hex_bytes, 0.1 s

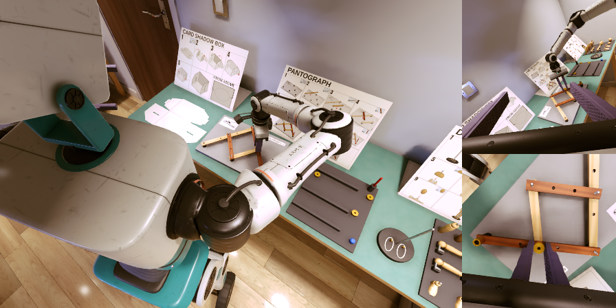R 83 776 567, 0 100 0, -8 0 100, 21. L -392 442 570, 96 19 19, 12 32 -94, 128. Base. Camera 835, -4 82 56, 100 4 0

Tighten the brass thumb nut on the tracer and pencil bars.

800800800800800800B79800800800800800800000800800800
